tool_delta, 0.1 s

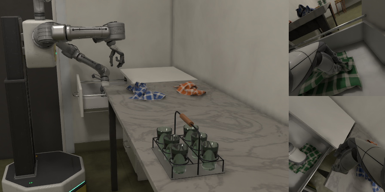R -209 386 2249, -23 97 -7, 93 24 29, 29, tips 15 28 134, 26 74 135, 7 74 136, -11 43 71. L -321 679 2366, -18 98 -9, -44 0 90, 0, tips 16 -37 135, 27 -52 135, 9 -54 137, -10 -44 65. Base. Camera 1319, 0 26 96, 100 0 0

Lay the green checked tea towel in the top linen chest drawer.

R500500500t500500500i500500501m500499500r500500500 L500499497500500500501t502481493i497508497m497510494r500499498 B500500500
